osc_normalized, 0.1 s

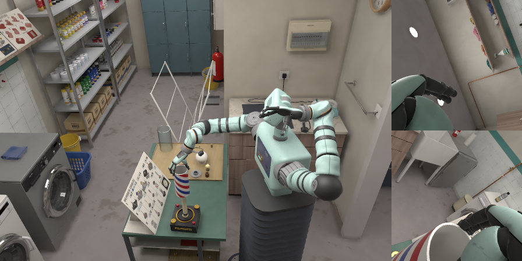R 487 -62 1269, 0 0 -100, 96 26 0, 73, tips 12 -7 104, 17 79 107, 3 78 106. L 156 258 1711, 81 54 -21, -58 69 -44, 81, tips 13 10 103, 18 -89 104, 3 -90 105. Base. Camera 548 1127 2340, -11 -81 -57, -98 17 -6

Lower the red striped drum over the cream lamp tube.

[0.001, 0.001, -0.013, 0.003, -0.008, 0.000, -0.43, 0.000, 0.000, 0.000, 0.000, 0.000, 0.000, 0.000, 0.000, 0.000, 0.000, 0.000, 0.000, 0.000, 0.000, 0.000, -1.00, 0.000, 0.000, 0.000, 0.000, 0.000, 0.000, 0.000, 0.000, 0.000, 0.000, 0.000, 0.000]
